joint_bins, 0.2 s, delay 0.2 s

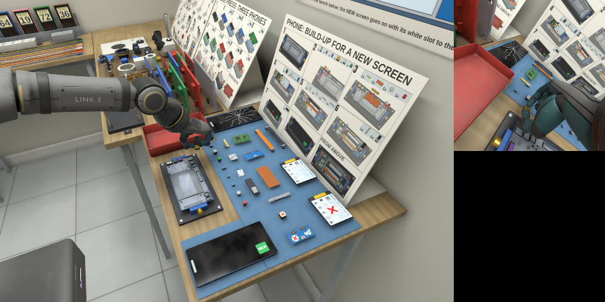R joints 95 -57 115 90 51 38 18, 488 324 39, -9 12 -99, 99 -8 -10, 3, tips 14 27 91, 15 48 92, 6 37 58. Torso joints 476. Base. Camera 366 -216 508, 26 70 -66, 92 -39 -5

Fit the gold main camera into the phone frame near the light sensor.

128 128 128 128 128 128 128 0 128 128 128 128 128 128 128 128 128 128 128 128 128
